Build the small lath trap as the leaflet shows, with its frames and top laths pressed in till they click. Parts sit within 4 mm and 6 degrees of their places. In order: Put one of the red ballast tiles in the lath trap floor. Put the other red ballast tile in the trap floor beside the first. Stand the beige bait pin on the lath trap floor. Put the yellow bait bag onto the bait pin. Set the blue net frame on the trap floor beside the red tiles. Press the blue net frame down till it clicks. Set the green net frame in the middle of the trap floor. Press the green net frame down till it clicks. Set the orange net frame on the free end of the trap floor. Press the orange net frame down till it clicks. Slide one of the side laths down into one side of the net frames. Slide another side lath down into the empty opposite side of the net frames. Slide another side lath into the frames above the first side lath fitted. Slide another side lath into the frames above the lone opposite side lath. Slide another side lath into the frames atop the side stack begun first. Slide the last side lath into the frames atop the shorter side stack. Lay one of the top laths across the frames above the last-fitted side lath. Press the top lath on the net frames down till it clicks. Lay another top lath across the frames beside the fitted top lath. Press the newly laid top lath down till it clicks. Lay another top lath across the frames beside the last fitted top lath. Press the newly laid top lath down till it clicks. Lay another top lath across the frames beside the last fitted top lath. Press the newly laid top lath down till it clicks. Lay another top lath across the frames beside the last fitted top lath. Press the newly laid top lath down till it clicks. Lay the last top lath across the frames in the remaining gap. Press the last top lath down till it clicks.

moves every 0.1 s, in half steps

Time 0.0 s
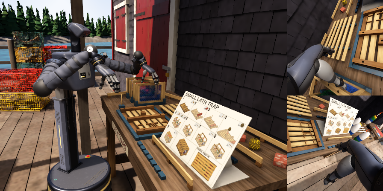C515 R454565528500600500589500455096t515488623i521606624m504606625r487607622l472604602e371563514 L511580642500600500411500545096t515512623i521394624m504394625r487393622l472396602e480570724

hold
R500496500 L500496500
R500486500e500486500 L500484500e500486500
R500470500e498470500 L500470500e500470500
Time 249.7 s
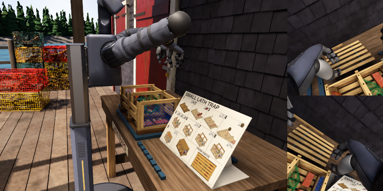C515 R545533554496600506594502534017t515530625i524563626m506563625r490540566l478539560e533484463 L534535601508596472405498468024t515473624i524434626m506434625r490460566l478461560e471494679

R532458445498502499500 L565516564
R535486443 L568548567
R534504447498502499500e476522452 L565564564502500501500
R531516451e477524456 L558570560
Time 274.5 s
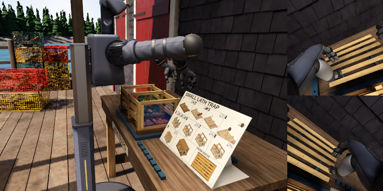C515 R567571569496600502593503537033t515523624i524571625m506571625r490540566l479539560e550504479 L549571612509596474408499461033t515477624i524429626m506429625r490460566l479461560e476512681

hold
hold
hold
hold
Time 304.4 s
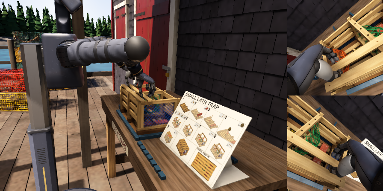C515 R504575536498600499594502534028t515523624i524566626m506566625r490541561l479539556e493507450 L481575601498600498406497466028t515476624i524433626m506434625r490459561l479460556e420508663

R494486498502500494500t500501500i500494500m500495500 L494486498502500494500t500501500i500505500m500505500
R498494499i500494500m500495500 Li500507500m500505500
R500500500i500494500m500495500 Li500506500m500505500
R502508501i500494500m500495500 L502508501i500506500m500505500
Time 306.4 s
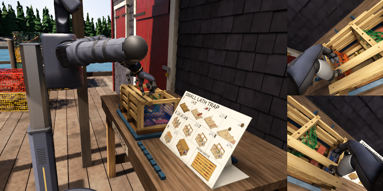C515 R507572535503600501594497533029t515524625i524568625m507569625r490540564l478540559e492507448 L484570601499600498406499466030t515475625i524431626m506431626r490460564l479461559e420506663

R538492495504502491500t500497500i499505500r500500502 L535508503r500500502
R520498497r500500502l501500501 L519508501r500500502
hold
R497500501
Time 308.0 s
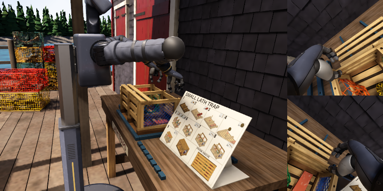C515 R550571551506600502594493534033t515523625i524571626m507570625r490540566l479539560e528507461 L525571617498600498406498466033t515477625i523429626m506429625r490460566l479461559e456506676

B554500504
B547500503
B538500502
B527500502
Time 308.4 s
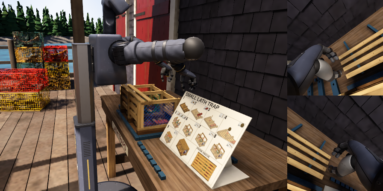C515 R569572560506600502594494535033t515523625i524571626m507570625r490540566l479539560e549507470 L543572626498600498406497465033t515477625i523429626m506429625r490460566l479461559e475506684

B514500501
hold
hold
hold
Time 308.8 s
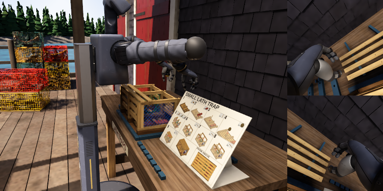C515 R569571560506600502593493535033t515523625i524571626m507570625r490540566l479539560e553507472 L544571626498600498406498465033t515477625i523429626m506429625r490460566l479461559e477506685

hold
hold
hold
hold
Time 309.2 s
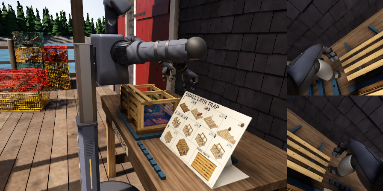C515 R570572561506600502593494535033t515523625i524571626m507570625r490540566l479539560e552507472 L544572626498600498406498465033t515477625i523429626m506429625r490460566l479461559e478506685

hold
R519512506499500502500 L521512506
R545528516498500506500 L548528515499500502500
R565542522497502507500 L570540520499502504500
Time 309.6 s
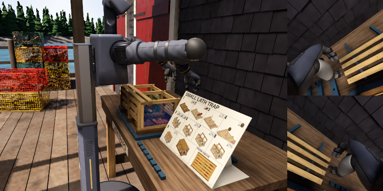C515 R576575562504600501594496535033t515523625i524571626m507570625r490540566l479539560e553509473 L551575628497600498406497465033t515477625i523429626m506429625r490460566l479461559e480508684

R574550525497502507500 L578546521
R571556522497500507500e517518537 L573552521499502502500e535524477
R562560518498500506500e517518539 L566560518e536524476
R550568516499502504500 L555570514
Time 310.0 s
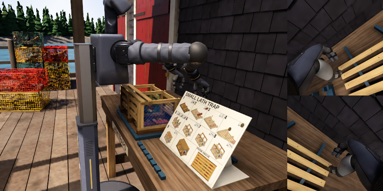C515 R590588567498600499594502534033t515523625i524571626m507570625r490540566l479539560e557513482 L566588632495600497406495466033t515477625i523429626m506429625r490460566l479461559e488513679

R540578514499502504500 L543580511500500500500
R530586510499500504500 L532588511
R521588506e506542528 L523590507
R512584503 L514584503e514546482
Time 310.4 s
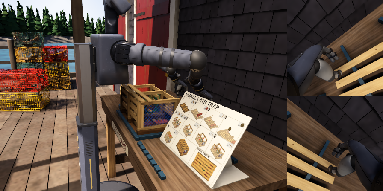C515 R597607569495600498594505534033t515523625i524571626m507570625r490540566l479539560e559522489 L573607634495600497406494466033t515477625i523429626m506429625r490460566l479461559e493525675

R506572502 L506574502e511538483
R502552501 L502554501
R500534500 L500536500500500500500
R500516500 L501518498
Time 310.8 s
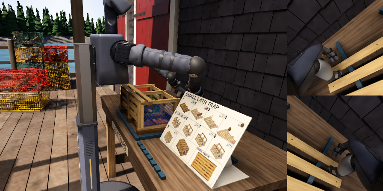C515 R597618569496600498594505534033t515523625i524571626m507570625r490540566l479539560e559529493 L574618634495600497406494466033t515477625i523429626m506429625r490460566l479461559e495532672

hold
hold
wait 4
R499498502
hold
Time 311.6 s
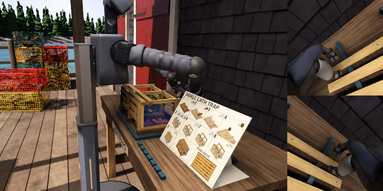C515 R597618569496600498594505534033t515523625i524571626m507570625r490540566l479539560e559529493 L574618634495600497406494466033t515477625i523429626m506429625r490460566l479461559e495532671

hold
hold
R498516499 L500516500
R498532499 L500530500
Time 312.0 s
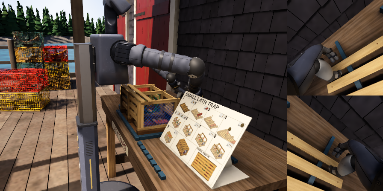C515 R597620569496600498594505534033t515523625i524571626m507570625r490540566l479539560e559530493 L574620634495600497406494466033t515477625i523429626m506429625r490460566l479461559e495533671

R500532500 L498532499
R502524501 L500524500
R500514500 L500514500
hold
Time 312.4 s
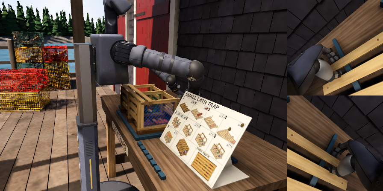C515 R597625570496600498594505534033t515523625i524571626m507570625r490540566l479539560e559534494 L574625634495600497406494466033t515477625i523429626m506429625r490460566l479461559e495536670

L498500499
Rt500505500i500495500m500496500 Lt500494499i500506499m500504500
Rt500506500i500494500m500495500 Lm500505500
Rt500506500i500494500m500495500 Lt500495500i500506500
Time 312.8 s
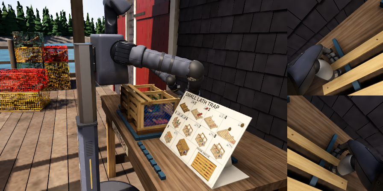C515 R597625569496600498594505534025t515527625i524567626m507567625r490540566l479539560e559534494 L574625634495600497406494466025t515473624i524434625m506433625r490460566l479461559e495537670

Rt500505500i500494500m500495500 Lt500497500i500504500m500505500
Rt500503499i500498499m500499499 Lt500502500i500499500m500505500
Rt501511497i499495498m499496498r500500498l500500498 Lt500499500i500501500m500501500
Rt502519494i499492497m499493497r500500497 Lt501490498i500504499m500502499r500499499l500500499
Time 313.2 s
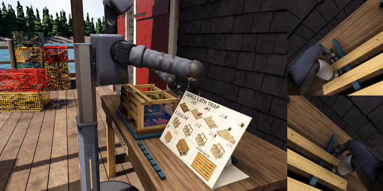C515 R597625569496600498594505534022t515528624i524565625m506566625r490540565l479540559e559534494 L574625634495600497406494466025t515474625i524435625m506435626r490460566l479461559e495536670

Rt502521493i499490497m499491497r500500497l501500497 Lt501481495i499509498m500505497r500500497l500500497
Ri499489497r500500497 Lt501479493i499510497m499508496
Rm500491497r500500497l501500498 Lr500500497l501499497
Ri498489497r500500497l500500498 Li498511496m499510496r500500497l501499498
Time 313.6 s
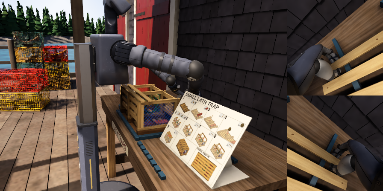C515 R597625569496600498594505534021t515530624i524565625m506566625r490540561l479540556e559534494 L574625634495600497406494466021t515471624i524435625m506435625r490460562l479460556e495537670

Rr500500497l500500498 Li498511497r500500497l501499498
Lr500500497l500500498
R498494499r500501497l500501498 L500494500
R496474499 L496474499r500499497l500500498e499480508
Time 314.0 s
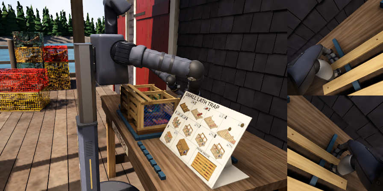C515 R597624569496600498594505534021t515530624i524565626m506566625r490540558l479540553e559534494 L573624634495600497406494466021t515471624i523435625m506435625r491460559l479460553e495536670

R491448496e503466482 L488448497e493464519
R471428491t501518494r500501499l500501498e501454470 L471428491e482458527
R452418485e497452460 L454418486r499499499l500499499e473452534
R444414484e494454457 L444414484e469448535
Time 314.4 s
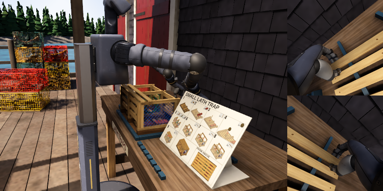C515 R590608567496600498594504534021t515529624i524565625m506565625r490541557l478541551e559525488 L566608632495600497406495466021t515471624i523435625m506435625r490459557l479459552e492528675

R444414484r499501499e490454459 L444414484e470448531
R447414483499500502500 L447416483t502481495r500499499l500499499
R448416484 L447416483
R448416484 L448416484
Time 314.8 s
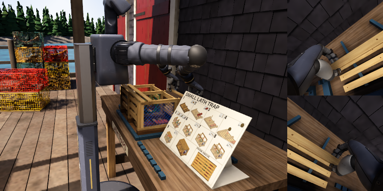C515 R578589564496600498594504534021t515529624i524565625m506565625r490542556l478542551e556516479 L554589628495600497406495466021t515471624i523436625m506435625r490458556l478458551e485517682

R448418484e488458471 L448418484e472454517
R452426485e487460478 L452426485e478456511
R458436487e488468482 L458436487e482462508
R468448489e490472487 L465448490
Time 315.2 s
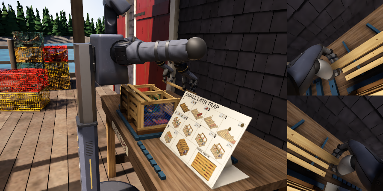C515 R568573560496600498594504534021t515529624i524565625m506565625r490542556l478542551e554508474 L544574625495600497406495466021t515471624i523436625m506435625r490458556l478458551e479508684

R475458492e492478488 L475458492
R481470494 L483470495
R486480497 L488478497
R494488498 L493490497
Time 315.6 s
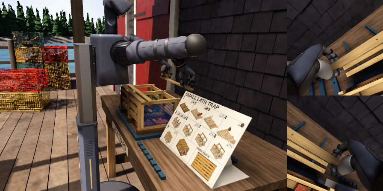C515 R564567559496600498594505534021t515529624i524565625m506565625r490542556l478542551e552504472 L541568624495600497406494466021t515471624i523436625m506435625r490458556l478458551e477504685

L498496499
hold
hold
hold
hold
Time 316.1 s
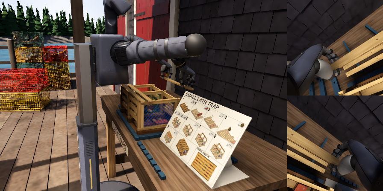C515 R564567559495600498594505534021t515529624i524565625m506565625r490542556l478542551e552504472 L541567624495600497406494466021t515471624i523436625m506435625r490458556l478458551e477504685

B497500500
B487500500
B473500500
B460500499
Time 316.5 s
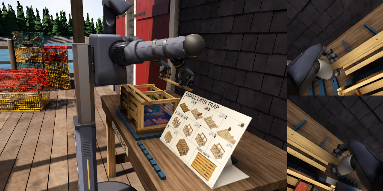C515 R560568558495600498594506534021t515529624i524565625m506565625r490542556l478542551e547504470 L537568623494600497406493466021t515471624i523436625m506435625r490458556l478458551e471504683

B451500499
B444500499
B440500499
B441500499
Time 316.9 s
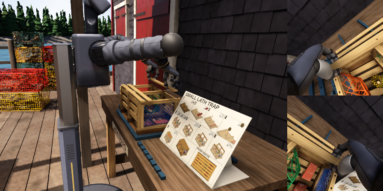C515 R536567548496600498594505534021t515529624i524565625m506565625r490542556l478542551e524504461 L513567613495600497406494467021t515471624i523436625m506435625r490458556l478458551e449504674

B445500499
Lt501481494i499511497m500509497r500499500 B452500500
B462500500
B475500500
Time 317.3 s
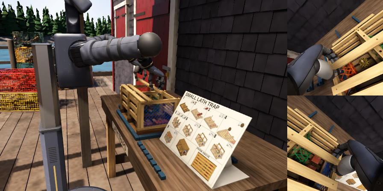C515 R516567540496600498594505533021t515529624i524565625m506565625r490542556l478542551e504504453 L492567605495600497406495467021t515471624i524436626m506435625r490457556l478458551e430504666

B488500500
hold
hold
hold
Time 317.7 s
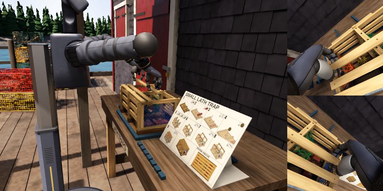C515 R514567539495600498594505533021t515529624i524565625m506565625r490542556l478542551e502504452 L491568604495600497406494467021t515471624i524436626m506435625r490457556l478458551e427504665

hold
hold
R492508499501500496500 L492508499501500496500
R494520500502500494500 L494518500502500494500
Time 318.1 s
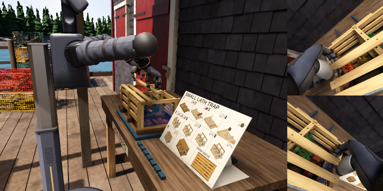C515 R513568539497600498594504533021t515529624i524565625m506565625r490542556l478542551e502505452 L490568604496600498406495467021t515471624i524436626m506435625r490457556l478458551e427505665

R496526500m500490496r500501500 L497524501
R497524501 L497524501
R498518499 L498518499
R498508499 L498510499
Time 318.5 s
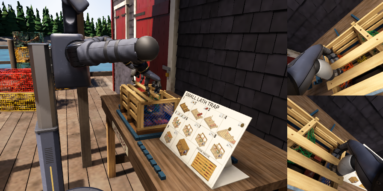C515 R513573539498600499594502534021t515529624i524565625m507565625r490543556l478542551e502507452 L489573604497600498406497466021t515471624i524436626m506435625r490457556l478458551e427508666

R498504499
hold
hold
hold
R502500501 L502502501
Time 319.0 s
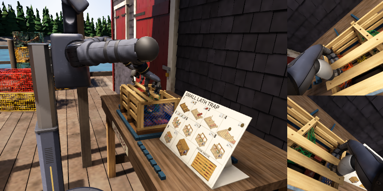C515 R513574539498600499594502533021t515529624i524565625m507565625r490543556l478542551e503508452 L489574604497600498406497466021t515471624i524436626m506435625r490457556l478458551e427508666

R504502501 L502504501
R504504501501500498500 L504504501501500498500
R504506500 L504504500
R503508499 L503508499
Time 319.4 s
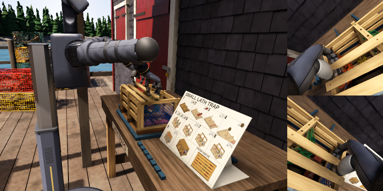C515 R514575539499600499594502533021t515529624i524565625m507565625r490543556l478542551e503508452 L490575604498600498406498466021t515471624i524436626m506435625r490457556l478458551e428509666

R500508500 L500510500
R500508500 L500510500i498512496
R500508500 L500508500
R500506500
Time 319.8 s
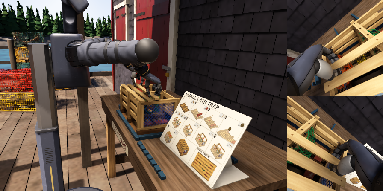C515 R514576539499600499594501533021t515529624i524565625m507565625r490543556l478542551e503510453 L490577604498600498406498466021t515471624i524436625m506436625r490457556l478458551e428510665

L500502500
hold
hold
R500504500t502518495m499491496 L500504500
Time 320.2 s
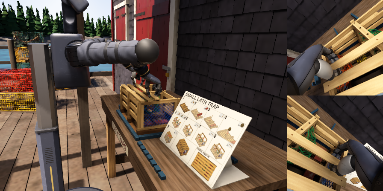C515 R514577539499600499594501533021t515529624i524565625m507565625r490543556l478542551e503510453 L490577604498600498406498466021t515471624i524436625m506436625r490457556l478458551e428510665

R500508500t502513497i499492498m499493498 L500508500t501486497i499508498m500506498
R500508500t500504499i500497499m500498499 L500506500t500495499i500503499m500502499
Rt500499500i500501500m500501500 Lt500501500i500499500m500499500
R498500499t500498500i500502500m500502500 L498500499t500502500i500498500m500498500
Rt500497500i500503500m500503500 Lt500503500i500497500m500497500
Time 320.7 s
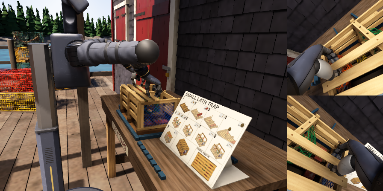C515 R514578539499600499594502533023t515528624i524566626m507566625r490543556l478542551e503510453 L491578604498600498406498466024t515473624i524434626m506434625r490457556l478458551e428511665

Lt500504500i500497500m500497500
hold
Rt500496500 Lt500505500
R498498499 L498498499
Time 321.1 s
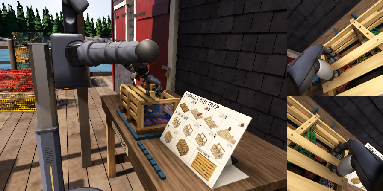C515 R514578539498600499594502533026t515528624i524568625m507569625r490543556l478542551e503510453 L491578604498600498406497466027t515473624i524431626m506431626r490457556l478458551e428511665

R498486499t500496500 L498486499t500506500
R498472499t499497501i500495500m499496500r500498510l501498509 L496474499t500503501i500505500m500505500r500503510l501503509
R496474500501500498500e496482499 L494474498501500498500i500506500e497480503
R494484500501500496500t500499500i500494500m500495500 L492486499501500496500i500506500m500506500
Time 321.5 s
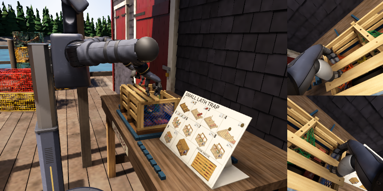C515 R513574539499600499594501533025t515524625i524564626m506565625r490541565l479539559e503508452 L490574604499600499406498467026t515477625i524436626m506435626r490460565l479461559e428509666

Ri500494500m500496500l500500502 L497494501i500506500m500506500
R500500500i500494500m500496500 L501500503i500506500m500506500
R502508501i500494500m500495500 L502508501i500507500m500506500
R500516500i500494500m500495500 L498516499i500507500m500506500
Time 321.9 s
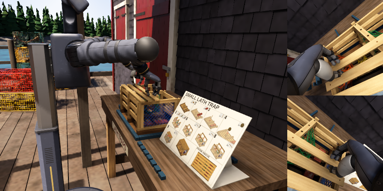C515 R513574539500600500594500533019t515524624i524557626m506559625r490541566l479539560e503508452 L490575604500600499406500466019t515477625i524444626m506443626r490460566l479461560e427508666

R498518499i500494499m500495500 L498518499i500507500m500506500
R496520499i500495500m500495500 L496522499m500506499
Rm500495500 Lt500491498i499504498m500502498l500500499
Rm500495500 L495520496t501485497i498505498m499504498r500499498l500500498
